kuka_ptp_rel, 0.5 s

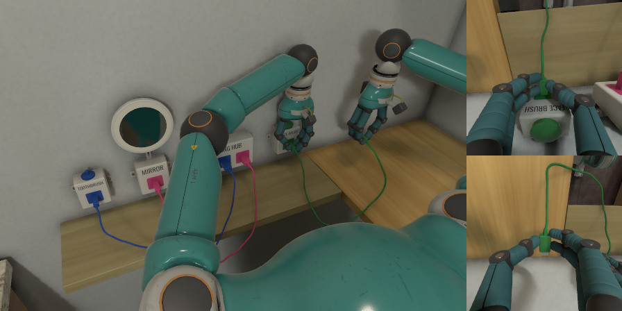R joints 110 92 -55 109 112 -103 -52, 451 -309 130, -1 6 -100, -17 98 6, 13, tips 0 -14 145, 12 15 146, -12 16 146. L joints 132 14 -68 54 96 -102 -22, 515 -137 97, -1 0 -100, 3 100 0, 5, tips 0 10 145, 12 -12 147, -12 -12 147. Torso joints 360. Base. Camera -145 229 641, 75 -23 -62, -30 -95 -1

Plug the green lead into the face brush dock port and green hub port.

R: PTP_REL {A1 1.08, A2 0.31, A3 -0.94, A4 0.17, A5 0.31, A6 0.15, A7 0.02}
R: GRIP(0.0)
L: PTP_REL {A1 0.57, A2 1.05, A3 -1.07, A4 2.69, A5 1.52, A6 0.73, A7 1.93}
L: GRIP(0.0)
SET_torso({t1 -1.1})
